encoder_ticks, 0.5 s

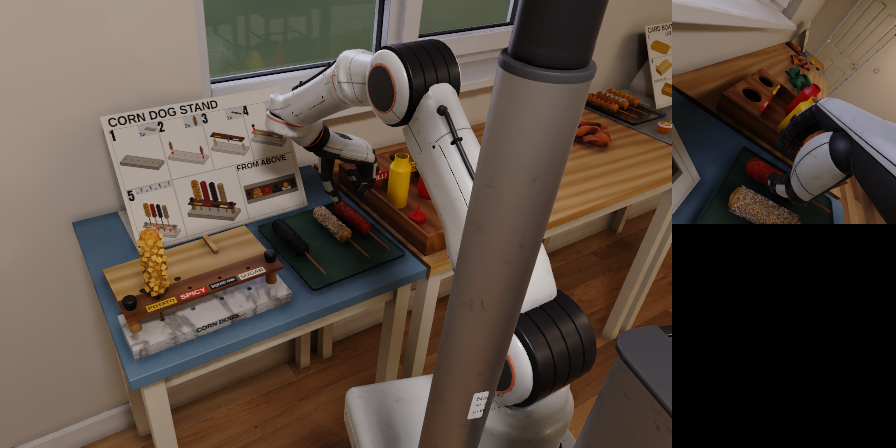R joints -17 44 79 -73 78 91, 750 37 79, 5 -13 -99, 33 -93 14, 39, tips 21 36 177, 33 97 178, 9 97 177, -14 57 94, -30 56 85. Torso joints 468. Base. Camera -327 346 749, 80 -21 -56, -23 -97 4
1854,2545,2943,1220,2937,3081,39,21,36,177,33,97,178,9,97,177,-14,57,94,-30,56,85,468,0,0,2048

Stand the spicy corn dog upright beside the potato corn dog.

1854,2571,2955,1215,2902,3126,40,21,36,176,33,97,178,9,96,177,-14,57,94,-30,56,84,468,0,0,2048
